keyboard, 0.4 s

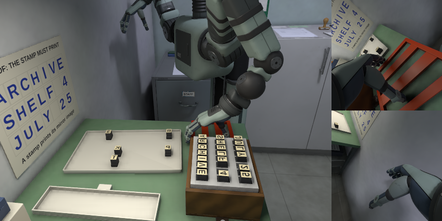R -136 175 1069, 0 100 0, -93 0 -36, 81, tips 13 -10 103, 18 89 104, 3 90 105, -11 90 102. L 104 416 598, -2 100 3, 99 2 -10, 81, tips 13 17 100, 18 -96 101, 4 -97 102, -10 -97 98. Base. Camera 425, -2 47 88, 100 5 0

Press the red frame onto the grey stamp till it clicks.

L> f4
